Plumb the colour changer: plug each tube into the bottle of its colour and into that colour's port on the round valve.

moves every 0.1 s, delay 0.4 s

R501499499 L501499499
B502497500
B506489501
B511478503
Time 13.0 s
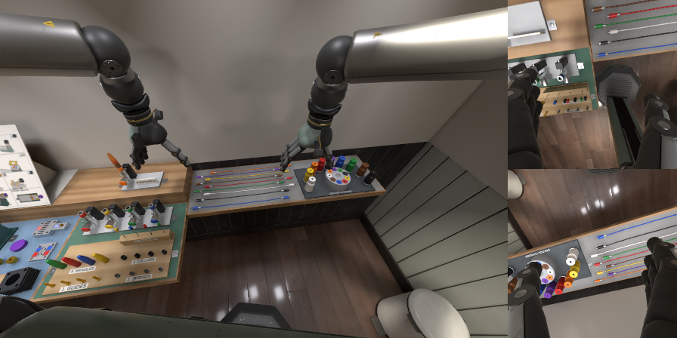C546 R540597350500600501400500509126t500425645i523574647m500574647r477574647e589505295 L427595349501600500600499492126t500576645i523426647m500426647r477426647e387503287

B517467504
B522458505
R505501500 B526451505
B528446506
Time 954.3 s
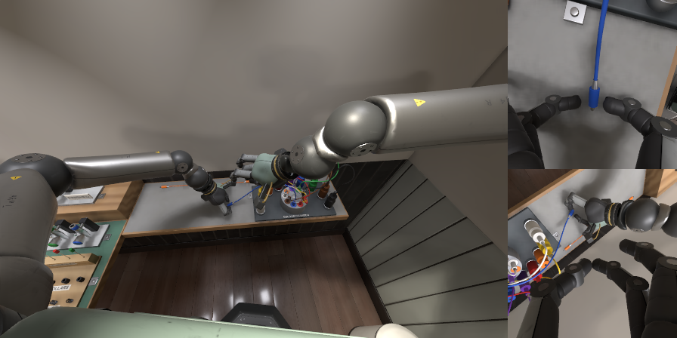C546 R496594332452576545420442513000t500490645i523541647m500507646r477541647e603522297 L472665352537592510525501403024t500521629i523398629m500480631r477397629e388566307

hold
Lr500502502
Lr500501500
hold
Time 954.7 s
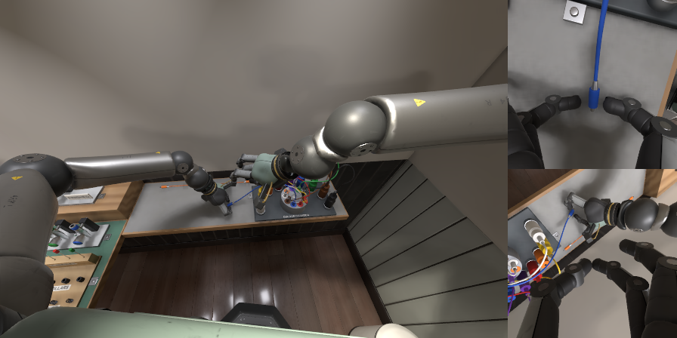C546 R496594332452576545420442513000t500490645i523541647m500507646r477541647e603522297 L472665352537592510525501403024t500521629i523398629m500480631r477396628e388566307

L500499499r500501500
L500500499500500500500
hold
Lt500498500m500502500r500500499
Lt500495500m500505500
L501501497m500505500
Lt500496500m500505500r500499499
Lt500497500m500505500
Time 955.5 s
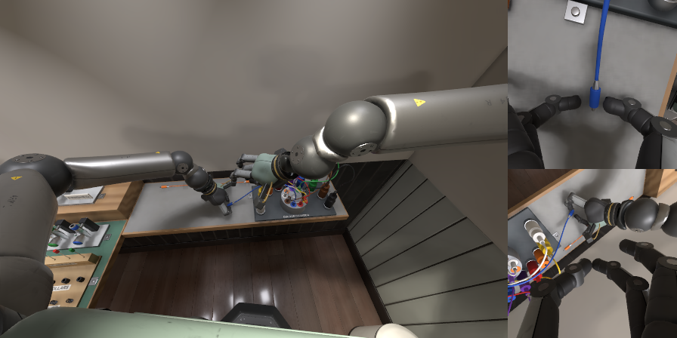C546 R496594332452576545420442513000t500490645i523541647m500507646r477541647e603522297 L472665352537592511525502403024t500521629i523398629m500480631r477398630e388566307

Lt500497500m500505500
Lt500497500m500505500
Lt500496500m500505500
Lt500501499m500501499
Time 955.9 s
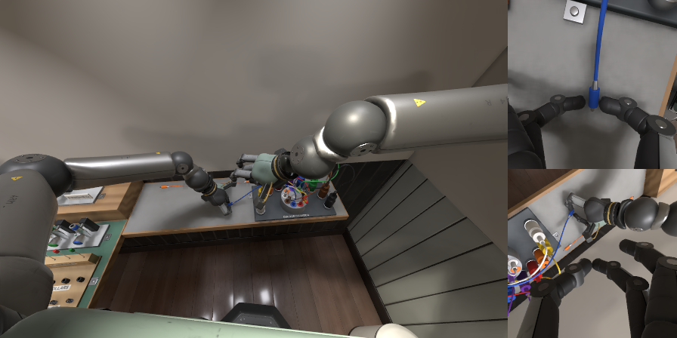C546 R496594332452576545420442513000t500490645i523541647m500507646r477541647e603522297 L472665352537592511525502403015t500517629i523398629m500484631r477398629e388566307

Lt500494495i500502502m500510493r500502501
Lt500488491i500506505m500520485r500504504
Lt500483488m500525480r500508506
Li500506505m500524482r500510508
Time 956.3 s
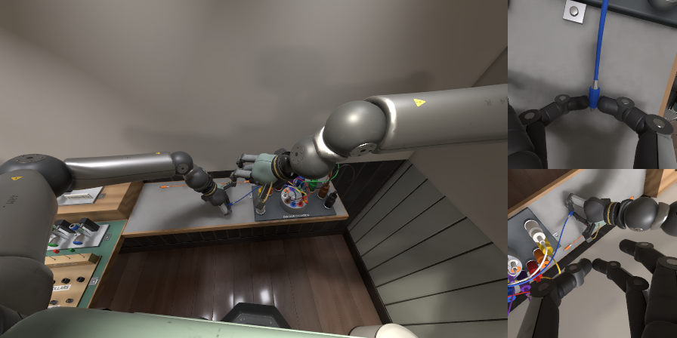C546 R496594332452576545420442513000t500490645i523541647m500507646r477541647e603522297 L472665352537592511525502403008t500515630i523398629m500489631r477397629e388566307

Lt500484490i500506505m500525481r500507506
Li500507505m500526481r500506505
Li500507505m500526480
Lt500484489r500507506
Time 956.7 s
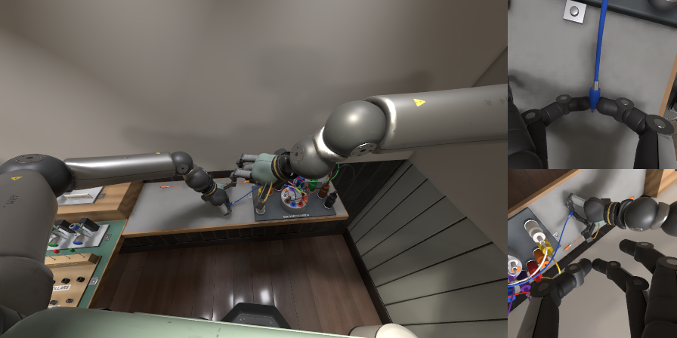C546 R496594332452576545420442513000t500490645i523541647m500507646r477541647e603522297 L472665352537592511525502403005t500513628i523403634m500491629r477398630e388566307

L501499498i500505503r500506505
L500490498e501494502
L499479497r500509507e495486499
L497469496500500496500t500485490i500503502m500524481r500509506
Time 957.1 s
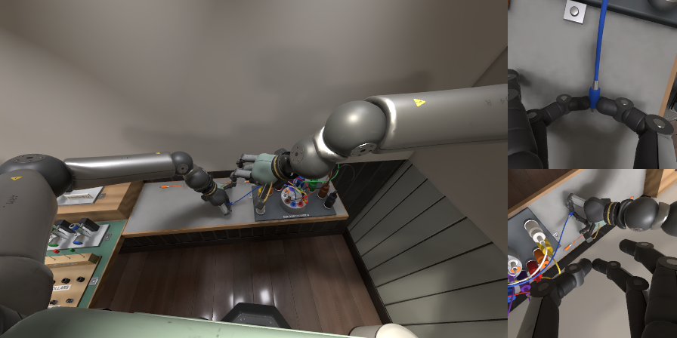C546 R496594332452576545420442513000t500490645i523541647m500507646r477541647e603522297 L472665352537592512525502403005t500513628i523410639m500491630r477399630e388566307

L497461494502502492500t500488493i500504502m500520486r500507504
L496455491503504487500t500492496i500504502m500515491r500503502
L497450490505505482500i500502501m500514491
R500499499 L502449489505505480500t500490494i500502501m500517488r500496497e471491468
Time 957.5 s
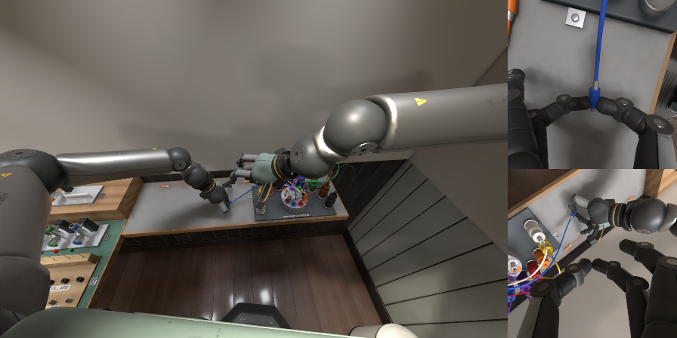C546 R496593332452576545420442513000t500490645i523541647m500507646r477541647e603522297 L472658351538592511525501403005t500513628i523414642m500491630r477408638e387563306

L509451489504505482500t500488493i500501500m500519486
L515453491504505485500t500487492m500522484r500496497
L518458493504504487500t500485490i500501500m500524481
L516467495502503490500t500486491i500503501m500523482
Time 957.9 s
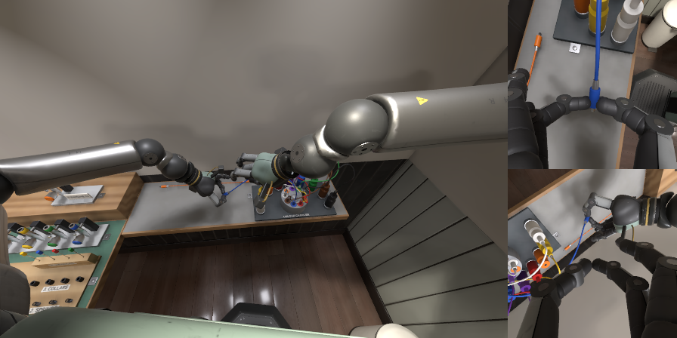C546 R496593332452576545420442513000t500490645i523541647m500507646r477541647e603522297 L470641349554583513521502402005t500513628i523418644m500491630r477416643e374558295

L510478496501502494500t500489494i500504502m500519487r500496498
L505489497501501497500t500493496i500505502m500513491
L502496499i500503501
Li500501500r500498498
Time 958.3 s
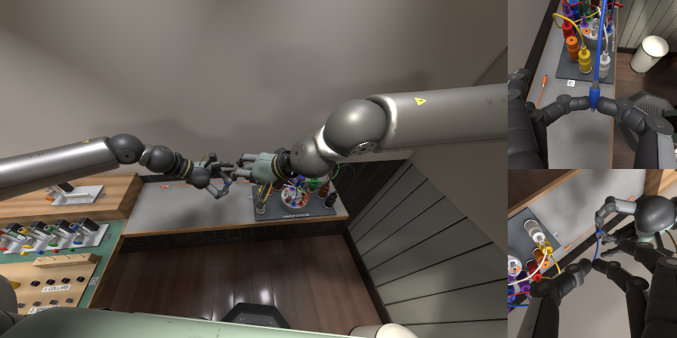C546 R496593332452576545420442513000t500490645i523541647m500507646r477541647e603522297 L476621345572568514515504401005t500513628i523420644m500491630r477417643e367556286

Li500499499r500498499
Li500498499r500500499
Lr500503501
Rt500490500m500506500
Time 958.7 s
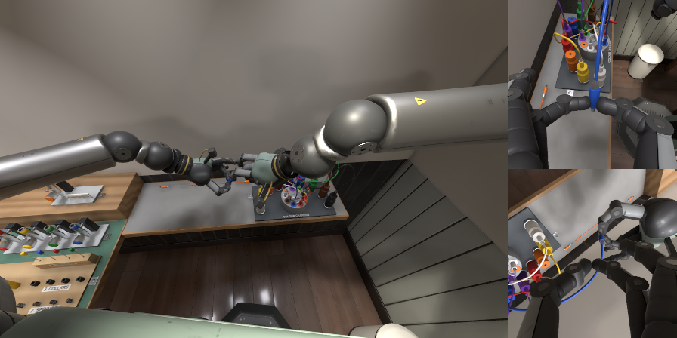C546 R496593332452576545420442513000t500490645i523541647m500507646r477541647e603522297 L479615345576563513513505401005t500513628i523425646m500491630r477413642e367556285

Lr500505503
Rt500489500m500507500 Lr500506503
Rt500491500m500508501
Rm500508501
Rm500508501
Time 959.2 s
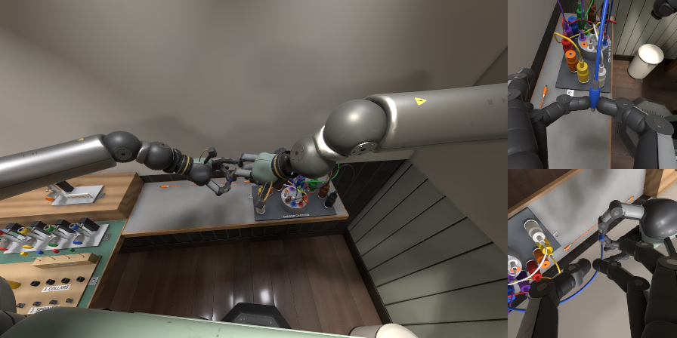C546 R496593332452576545420442513005t500487645i523541647m500509646r477541647e603522297 L479615345576563513513505401005t500513628i523423645m500491630r477416642e367556285

hold
hold
Rm500502500
hold
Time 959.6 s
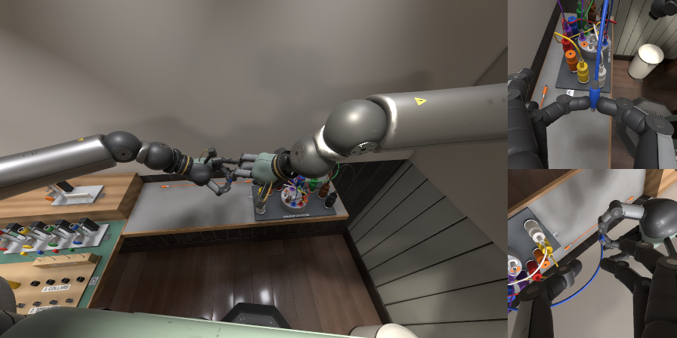C546 R496593332452576545420442513023t500477645i523541647m500518646r477541647e603522297 L479615345576563513513505401005t500513628i523423645m500491630r477421645e367556285

hold
R492506502501501500500
R483513507503501501500
R478517512503501501500
R479518514502501501500
R482518514
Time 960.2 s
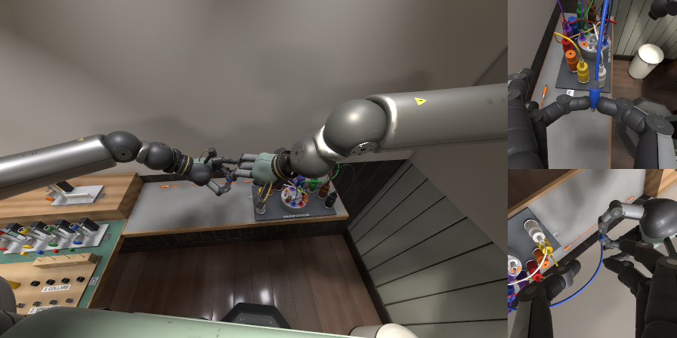C546 R496593332452575545420442513029t500476645i523541647m500523647r477541647e603522297 L479615345576563513513505401005t500513628i523423645m500491630r477421645e367556285

R488517514501500500500
R491514512e491509507
R493510509
R496505505 L501499498
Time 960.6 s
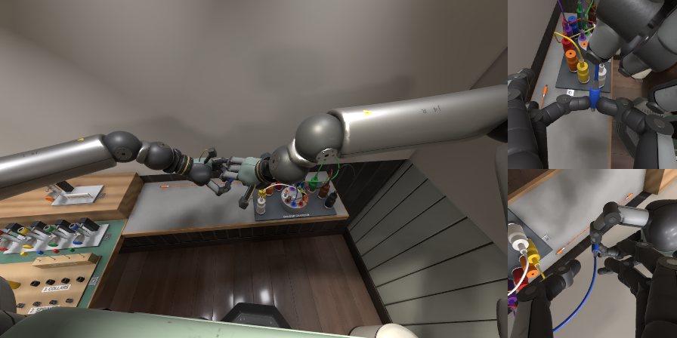C546 R486601338452574548421441512029t500476645i523541647m500523647r477541647e594527304 L479615345576563513514505401005t500513628i523423645m500491630r477421645e367556285

hold
R501499499
hold
Rt500510500m500492500
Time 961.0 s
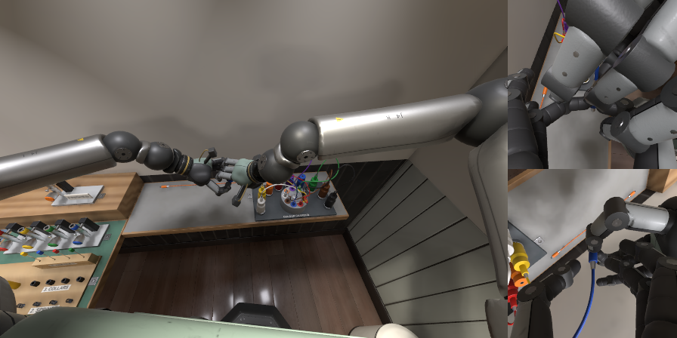C546 R482607343453574548420441512029t500476645i523541647m500523647r477541647e589531307 L479615345576563513513505401005t500513628i523423645m500491630r477421645e367556285

Rt500514500m500490500
Rm500490500
Rm500489498
hold
Rt500505499m500489497
Rt500508498m500488497
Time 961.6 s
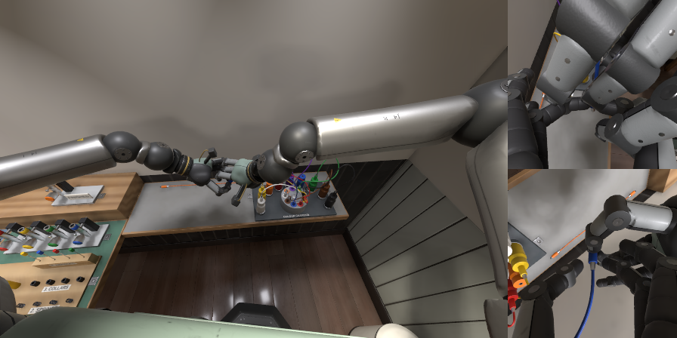C546 R482608344452573548420441512018t500482645i523541647m500518647r477541647e588532308 L479615344576563513514505401005t500513628i523423645m500491630r477421645e367556285

Rt500511497
Rt500513495
Rt500514494
Rt500514493 Li500499500m500515489r500501500
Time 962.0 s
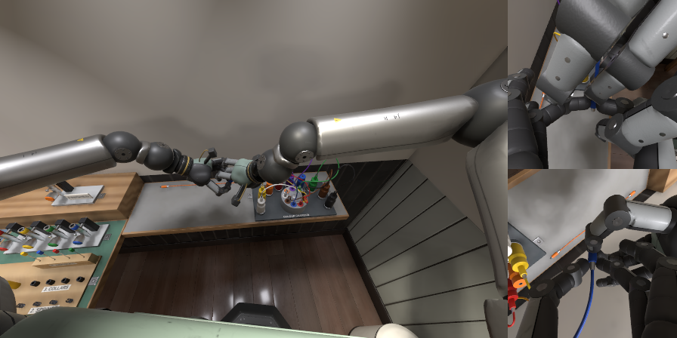C546 R482608344452573548420441512006t500487646i523541647m500512647r477541647e588532308 L479615344576563513514505401005t500513628i523423645m500491630r477421645e367556285

Lt500491495m500518487
Lt500489494m500520484
Rt500498500 Lt500491495m500517488
Rt500497500 Lt500497499m500506497
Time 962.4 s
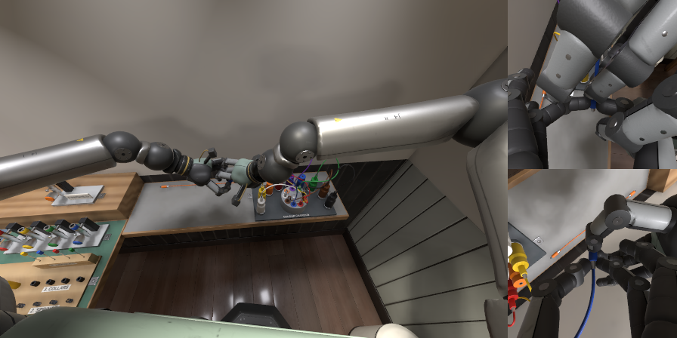C546 R482607344453573548420441512004t500490646i523541647m500512648r477541647e588532308 L479615344576563513514505401005t500513628i523423645m500491630r477421645e367556285

Rt500497500 Lt500501500m500500501
Rt500501499 Lm500499500
Rt500506498 Lt500501499
Rt500510497 Lt500501499m500498499
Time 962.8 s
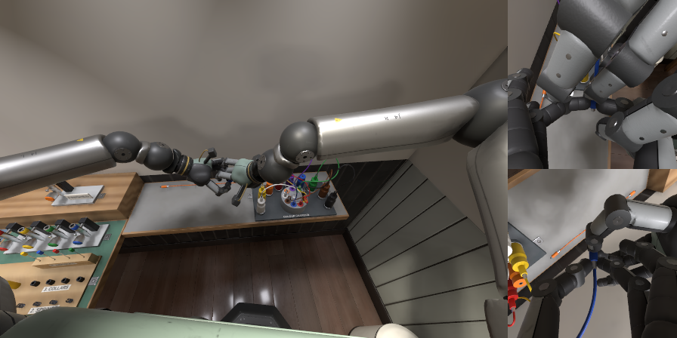C546 R482607344452573548420441512003t500492645i523541647m500513648r477541647e588532308 L479615344577563513513505401005t500513628i523422645m500491630r477422645e367556285

Lt500503500m500496500
Lt500507500i500492496m500492500r500492496
Rt500504499 Lt500510501i500486492m500489500r500486493
Rt500505499 Lt500511500i500486492m500488500r500486492
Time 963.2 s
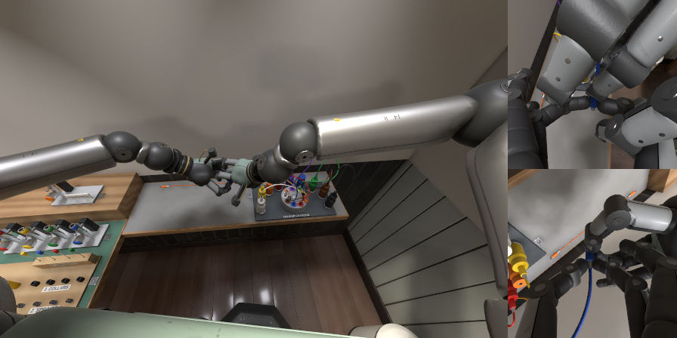C546 R482608344452573548420441512003t500486646i523541647m500507647r477541647e588532308 L479615344577563513513505401007t500515629i523422645m500490631r477422645e367556285

Rt500507498 Lt500512500i500487491m500488500r500485490
Rt500509497 Lt500512503i500488491m500488501r500488491
Rt500511496 Lt500513508i500491493m500488505r500491493
Rt500512495 Lt500513512i500494495m500488510r500495496
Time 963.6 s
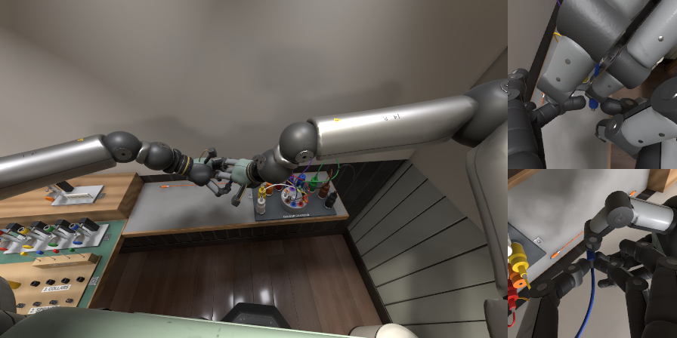C546 R482608344452573548420441512003t500488646i523541647m500509647r477541647e588532308 L479615344576563513513505401019t500520628i523416642m500483631r477416642e367556285

Lt500511513m500489513
Lt500511510m500489511
Lt500511505i500499499m500490506
Lt500511502m500490502
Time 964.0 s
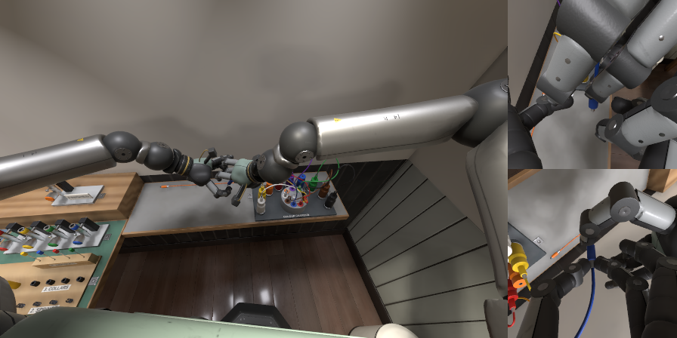C546 R482608344452573548420441512002t500489646i523541647m500509647r477541647e588532308 L479615344576563513513505401043t500531630i523402633m500471631r477401632e367556285

Lm500492500
Lm500495500
L500499499
L492498498501501501500
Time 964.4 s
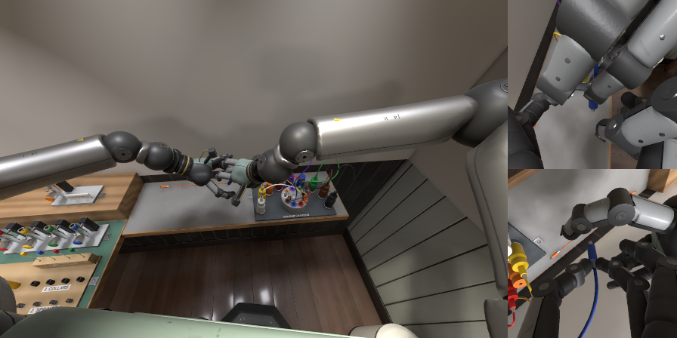C546 R482608344452573548420441512002t500491645i523541647m500511648r477541647e588532308 L479615344576563513513505401076t500548645i523398629m500454646r477398629e367556285

R502498499 L483496498503503502500
R508491499 L474495497505506504500t500501500
R517485498501499500500 L468496497507508506500
R531485494503495499500 L468498500511513509500
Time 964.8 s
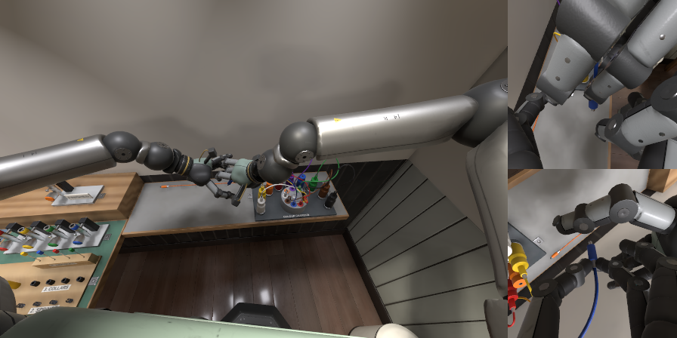C546 R482608344452573548420441512002t500491645i523541647m500511648r477541647e588532308 L479615344576563513513505401091t500555645i523398629m500447646r477398629e367556285

R543489488504491497500 L471499505515519512500
R550491484504489496500e553501466 L470501510518525515500e506487512
R551492483505488496500e553502460 L464502512519529518500e508484514
R550493483505487496500e551507455 L450502509519531518500e505486508
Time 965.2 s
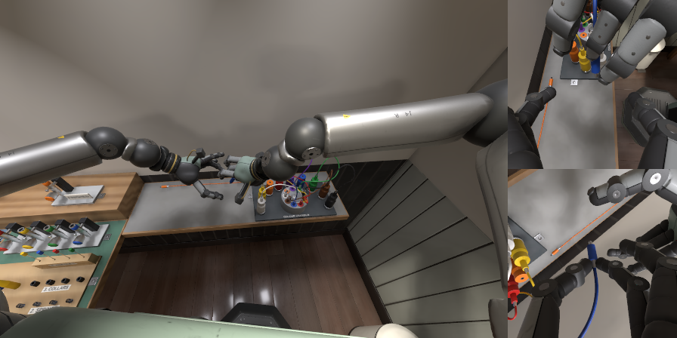C546 R486604344452573549420441511002t500491645i523541647m500511648r477541647e593530306 L468614344574566512505512401091t500555645i523398629m500446646r477398629e364554279

R549493483505487496500e548510451 L434504505517533517500e502488501
R546493484505488496500 L423505502515534516500e500490499
R545493486505488496500 L415507501513535516500e501489500
R544495493506486495500 L417509501511535515500e504485504
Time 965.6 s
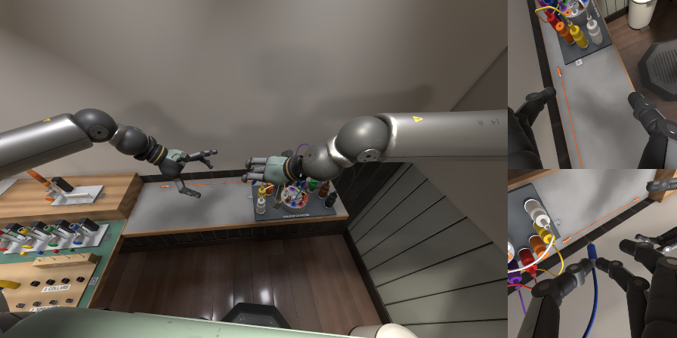C546 R505600338449573546417445495002t500491645i523541647m500511648r477541647e614531291 L452615348562578507466534412092t500556645i523398629m500446646r477398629e364549281

R547496502507483494500 L418510502510537515500e507480508
R547497513509481493500 L429510504509539513500e510482513
R546499523510478492500 L445511507509541511500e512488517
R543500530510476491500 L468513511508542509500e516492523
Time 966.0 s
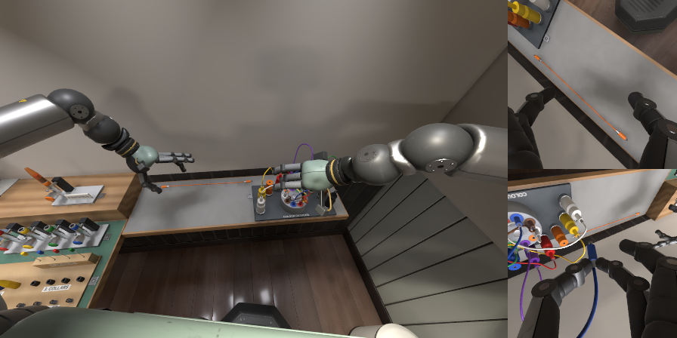C546 R526597332445572542417451475002t500491645i523541647m500511648r477541647e633535269 L420618350543590500422538450092t500556645i523398629m500446646r477398629e364544280

R539501534511475491500 L490514517506545508500e523492531
R531503536511476491500 L505515522505546507500e528493535
R523504540512475491500 L512516525504547507500e533494537
R515506543511475491500 L514517523503543505500e533499535
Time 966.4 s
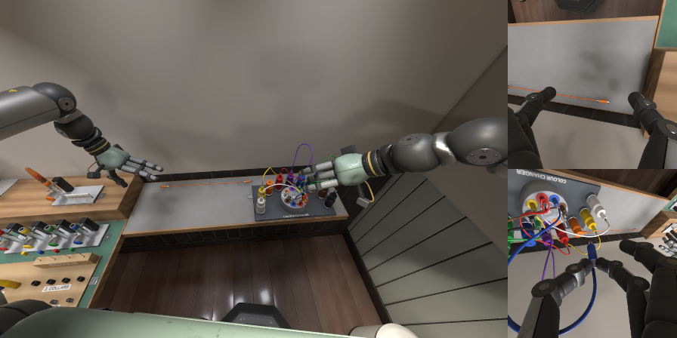C546 R546597337441573535424464446002t500491645i523541647m500511648r477541647e640540256 L389622352525597494404525508092t500556645i523398629m500446646r477398629e367538283

R509506545511475491500 L513519518501538503500e529505529
R502511542511478491500 L509521512501531501500
R496519537510482493500 L507523506501524500500
R491527527507487495500 L505525502501519499500
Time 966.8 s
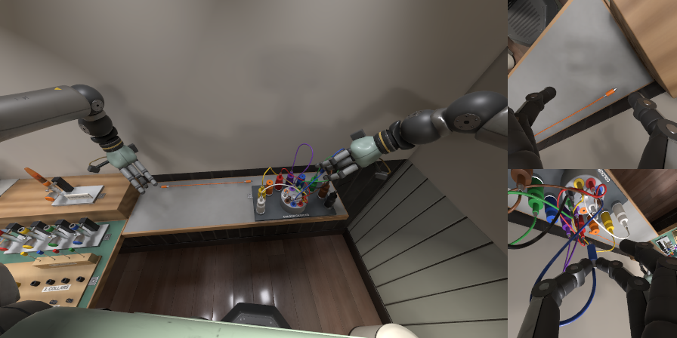C546 R560598352440576524446484417002t500492645i523541647m500511648r477541647e635536264 L387629360509599489429514569092t500556645i523398629m500446646r477398629e377535297

R487531516 L504526501501516498500e509518510
R486533508501499499500 L504523501501513499500e508520509
R487531503 L504518500501510499500e505517506
R490526501 L502510499500505499500e505511505
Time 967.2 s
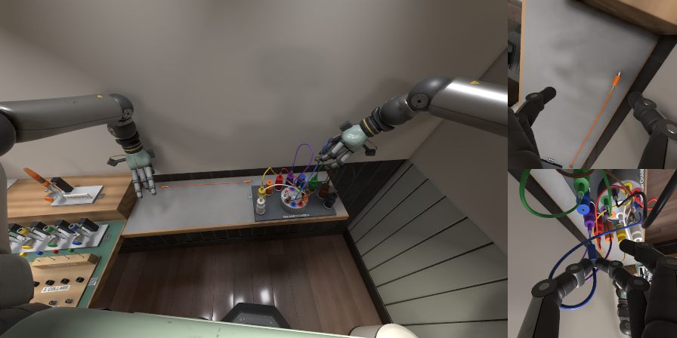C546 R561604370442580516476502403002t500492645i523541647m500511648r477541647e622532283 L392639366501599487470512594092t500556645i523398629m500446646r477398629e387537305

R493522499 L500504498500502500500
R496514498 L501499499
hold
hold
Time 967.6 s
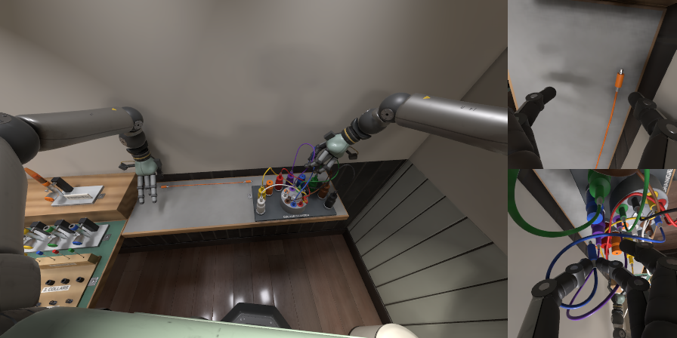C546 R555618376444581514482505402002t500492645i523541647m500511648r477541647e616538291 L394649367501599488490512599092t500556645i523398629m500446646r477398629e388544308

hold
hold
hold
L500504499500499500500t500501500m500499500
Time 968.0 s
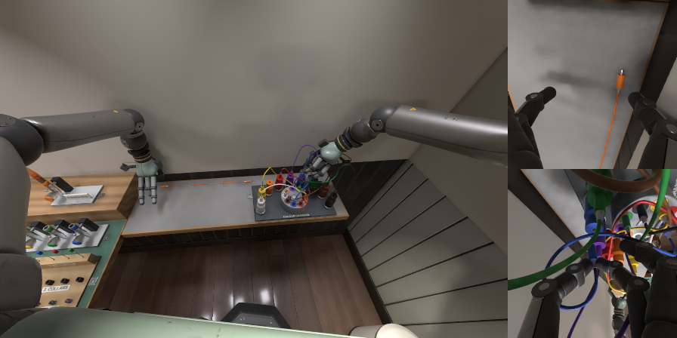C546 R553625376444581515482505402002t500492645i523541647m500511648r477541647e615541293 L394650367501599488492512599092t500556645i523398629m500446646r477398629e389545308

L499509499t500505500m500495500
R500500499 L499512499500499500500
L500514499501499500500
L500512498e502514502
L499509498e502514502
